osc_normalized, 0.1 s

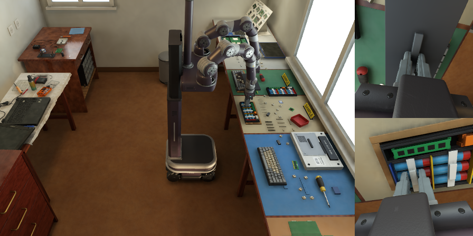R 411 -31 37, 1 1 -100, 2 -100 -1, 20. L 475 187 115, -1 0 -100, -100 -3 1, 13. Base. Camera -136 -1784 1435, 0 75 -66, 100 0 0

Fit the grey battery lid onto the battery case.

[0.000, -0.012, 0.063, 0.000, 0.000, 0.000, 0.58, -0.002, -0.009, 0.000, 0.000, 0.000, 0.000, 1.00, 0.000, 0.000, 0.000]
